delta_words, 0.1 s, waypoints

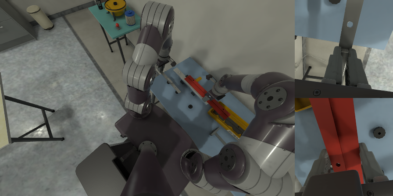R 401 600 250, 14 99 8, -82 16 -55, 52. L 102 620 490, 0 100 0, -83 0 -56, 12. Base. Camera 733, 0 93 38, 100 0 0

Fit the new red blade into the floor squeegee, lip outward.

R left 39 up 1 away 60 tipaway 1 ccw 1 tipleft 1 close 11 L right 0 ccw 1 close 12 B500500500
